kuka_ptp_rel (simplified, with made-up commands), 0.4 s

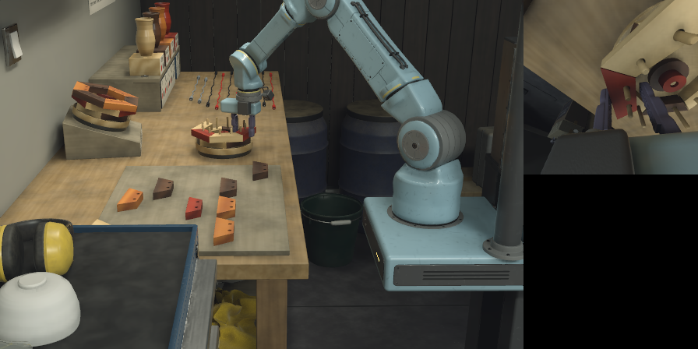R joints 46 41 2 91 -18 57 -125, 458 -395 63, -1 0 -100, 92 -39 -1, 37. Torso joints 498. Camera 429 1436 603, 0 -94 -34, -100 0 0

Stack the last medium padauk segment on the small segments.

PTP_REL {A1 0.11, A2 -1.11, A3 0.05, A4 -0.03, A5 -0.35, A6 1.33, A7 -0.52}
GRIP(44.8)
